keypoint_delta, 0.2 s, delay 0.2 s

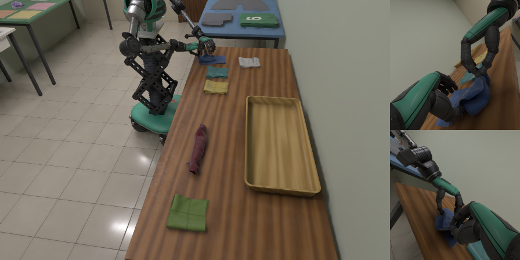R -8 836 1763, 45 86 23, 77 -50 39, 0, tips 15 44 121, 21 57 124, 4 57 124, -12 54 122, -28 55 109. L 69 851 1816, 29 81 -51, -39 59 71, 41, tips 15 -19 124, 21 -75 125, 4 -75 125, -13 -75 122, -28 -78 110. Base. Camera 1680, -2 66 75, 100 3 0

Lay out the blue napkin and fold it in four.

Rt501507497i500493498m500499499r500500500l500500500 L489498512495506514506505508t500500500i500499500m500499500r500499500l500500500 B500500500
